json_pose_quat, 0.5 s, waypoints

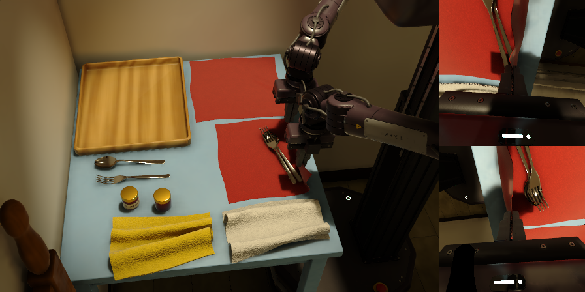R 241 -82 72, 7 0 -100, 100 0 7, 2. L 241 71 65, 8 0 -100, -100 0 -8, 2. Base. Camera 546 841 1039, -8 -65 -75, -99 12 0
{"right": {"position": [0.241, -0.082, 0.072], "rotation": [0.024, 0.707, 0.707, 0.024], "gripper": 0.002}, "left": {"position": [0.241, 0.071, 0.065], "rotation": [0.028, -0.706, 0.707, -0.028], "gripper": 0.002}, "base": [0.000, 0.000, 0.000]}

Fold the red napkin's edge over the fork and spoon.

{"right": {"position": [0.250, -0.083, 0.072], "rotation": [0.000, 0.708, 0.706, 0.000], "gripper": 0.004}, "left": {"position": [0.250, 0.073, 0.064], "rotation": [0.000, -0.707, 0.707, -0.002], "gripper": 0.003}}
